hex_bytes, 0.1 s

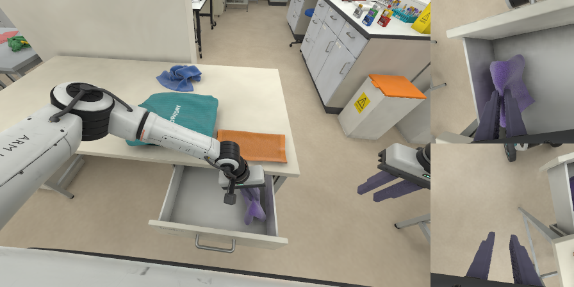R 424 442 179, 0 100 5, -85 -3 52, 28. L 136 579 221, 41 91 -5, -91 41 10, 10. Base. Head 6 52. Camera 1365, 0 78 62, 100 0 0

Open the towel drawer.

800800800800800800C867FE83C80F8458047FEF3F800800800800800
